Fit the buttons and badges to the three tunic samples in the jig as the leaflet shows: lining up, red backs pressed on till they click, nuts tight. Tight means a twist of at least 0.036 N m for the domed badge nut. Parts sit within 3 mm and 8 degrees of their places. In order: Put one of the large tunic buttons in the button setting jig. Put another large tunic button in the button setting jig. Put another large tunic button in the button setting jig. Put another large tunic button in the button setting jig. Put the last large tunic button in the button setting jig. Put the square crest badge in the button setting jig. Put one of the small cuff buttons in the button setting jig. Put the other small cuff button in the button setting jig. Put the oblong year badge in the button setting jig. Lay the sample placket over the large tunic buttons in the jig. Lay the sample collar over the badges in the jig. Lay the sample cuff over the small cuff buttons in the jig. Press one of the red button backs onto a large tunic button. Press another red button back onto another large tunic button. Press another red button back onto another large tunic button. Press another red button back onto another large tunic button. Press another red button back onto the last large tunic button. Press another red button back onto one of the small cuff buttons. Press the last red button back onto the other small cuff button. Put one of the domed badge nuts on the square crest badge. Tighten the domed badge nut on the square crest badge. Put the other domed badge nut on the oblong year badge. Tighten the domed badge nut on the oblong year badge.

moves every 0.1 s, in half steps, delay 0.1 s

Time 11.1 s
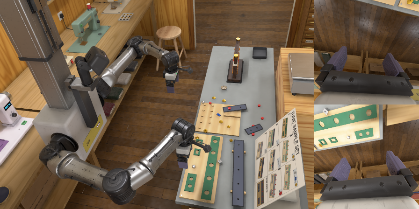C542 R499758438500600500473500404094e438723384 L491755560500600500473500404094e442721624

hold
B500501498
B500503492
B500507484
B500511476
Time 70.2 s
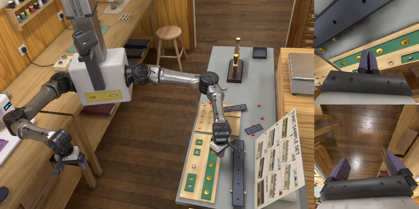C542 R373758436500600500400500499094e305722480 L541799470500600500425500434003e539746551

L445500598502436500500
L445502598501434502500
L449504588500440502500
L457506574500450502500
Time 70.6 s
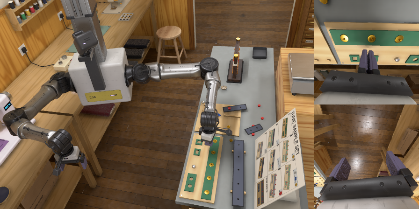C542 R373758436500600500400500499094e305722480 L530799490500600500464500407003e542734569

L472514549501466502500e498480533
L486522525502480500500
L494524509500492500500
L497524503
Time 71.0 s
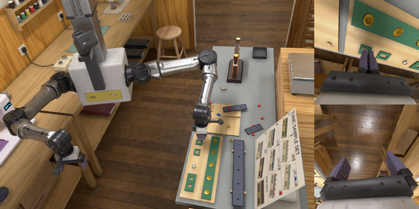C542 R373758436500600500400500499094e305722480 L523802502500600500490500400003e542728576

L500520500
L500516500
L500508500
L500504500
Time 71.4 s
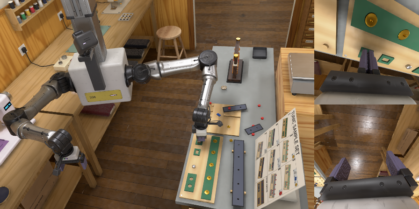C542 R373758436500600500400500499094e305722480 L523806502500600500491500400003e542729575

hold
hold
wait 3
L502500500
L503502503500498500500
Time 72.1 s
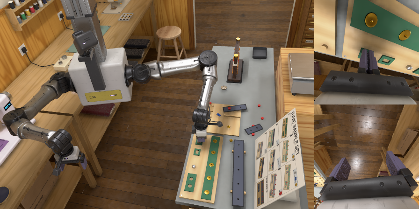C542 R373758436500600500400500499094e305722480 L523807502500600500491500400003e542729575

L501506502
L500510500
L500512500
L500512500
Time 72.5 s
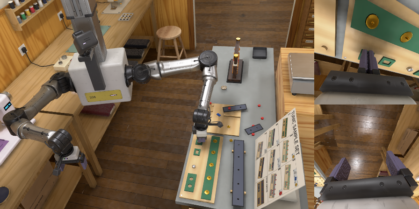C542 R373758436500600500400500499094e305722480 L523808502500600500492500400003e542729575

L500510500
L500506500
L500504500
hold
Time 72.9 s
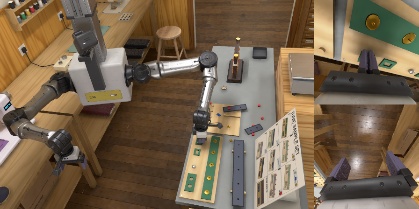C542 R373758436500600500400500499094e305722480 L523810502500600500492500400003e542730574

hold
L500502500500500500510
L500502500500500500507
hold
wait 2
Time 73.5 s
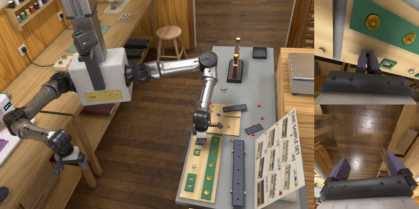C542 R373758436500600500400500499094e305722480 L523810502500600500492500400012e542730574

hold
L500494500
L500482500
L502466500500502500500
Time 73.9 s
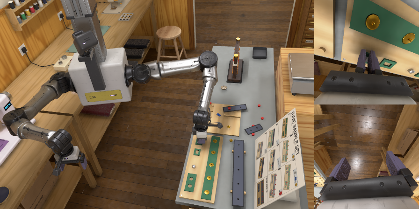C542 R373758436500600500400500499094e305722480 L523809502500600500492500400010e542730574

L502454499500504500500
L506460499500516500500
L515480499500534500500
L525494500500554500500
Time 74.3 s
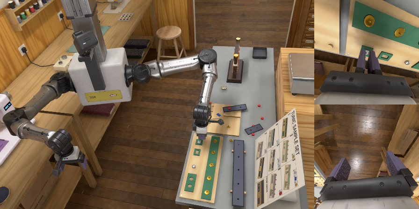C542 R373758436500600500400500499094e305722480 L524801502500600500483500402010e541727577

L531500501500570500500
L535500500500578500500
L535500500500582500500
L535500500500584500500
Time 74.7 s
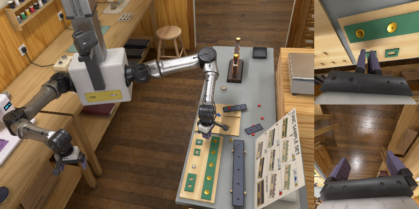C542 R373758436500600500400500499094e305722480 L531801502500600500435500424010e541726578

L535500500500584500500
L537500499500584500500e501508506
L537500499500584500500e501508506
L535500500500584500500
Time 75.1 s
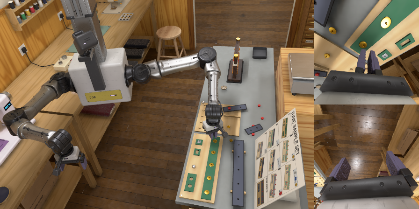C542 R373758436500600500400500499094e305723480 L539801502499600500403499477010e541726579

L535500500500584500500
L537500501498584500500
L537500501498584500500
L537500501500584500500
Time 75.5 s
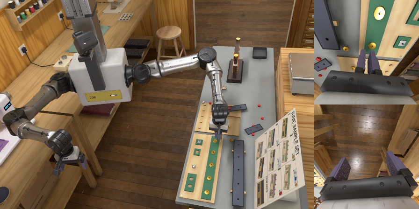C542 R373758436500600500400500499094e305723480 L547801502499600500408500540010e541726579

L535500498500584500500
L535500498500584498500
L535500500500582498500
L533502502500576500500
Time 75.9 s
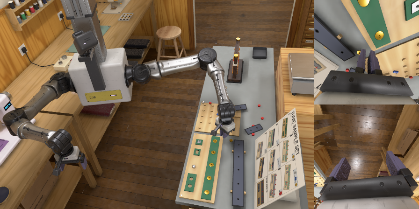C542 R373758436500600500400500499094e305723480 L555801502500600501450499586010e541727578

L527504500498564500500
L518508500498546500500
L510514500500524500500
L504518499500510500500
